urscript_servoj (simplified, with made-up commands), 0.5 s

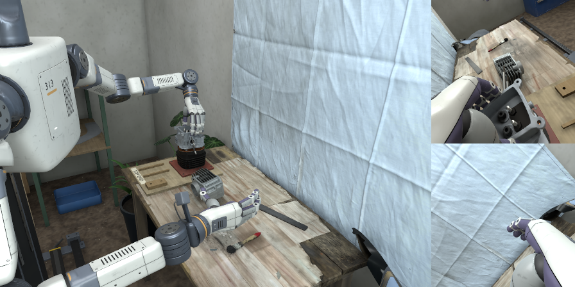R joints 10 29 -33 101 105 -12 14, 538 -28 259, 13 99 0, 99 -13 0, 96, tips 15 -23 117, 21 117 117, 4 118 119, -13 118 115, -28 114 95. L joints 10 60 8 60 95 -102 -82, 389 565 185, -20 -15 -97, -48 87 -3, 66, tips 15 -12 125, 21 -95 126, 4 -91 126, -13 -88 122, -27 -90 109. Torso joints 660. Base. Camera 499 -807 764, 0 91 -42, 100 -1 0
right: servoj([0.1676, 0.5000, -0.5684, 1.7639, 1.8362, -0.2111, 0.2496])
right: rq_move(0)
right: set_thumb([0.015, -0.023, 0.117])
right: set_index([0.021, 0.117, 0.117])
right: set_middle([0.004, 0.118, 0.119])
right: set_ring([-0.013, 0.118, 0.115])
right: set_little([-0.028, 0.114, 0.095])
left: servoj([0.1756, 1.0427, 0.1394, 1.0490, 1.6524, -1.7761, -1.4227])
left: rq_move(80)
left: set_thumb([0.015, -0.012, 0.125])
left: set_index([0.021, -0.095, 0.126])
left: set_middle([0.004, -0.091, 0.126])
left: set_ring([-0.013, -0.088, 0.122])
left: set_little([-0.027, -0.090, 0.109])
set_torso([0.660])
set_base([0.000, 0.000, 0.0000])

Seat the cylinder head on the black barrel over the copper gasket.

right: servoj([0.1656, 0.4988, -0.5653, 1.7638, 1.8382, -0.2136, 0.2462])
right: set_thumb([0.015, -0.023, 0.116])
right: set_little([-0.028, 0.115, 0.095])
left: servoj([0.1737, 1.0322, 0.1361, 1.0382, 1.6451, -1.7643, -1.4330])
left: rq_move(118)
left: set_thumb([0.017, -0.068, 0.102])
left: set_index([0.021, -0.066, 0.126])
left: set_middle([0.004, -0.067, 0.121])
left: set_ring([-0.012, -0.079, 0.122])
left: set_little([-0.028, -0.089, 0.109])
set_base([0.000, 0.000, 0.0002])
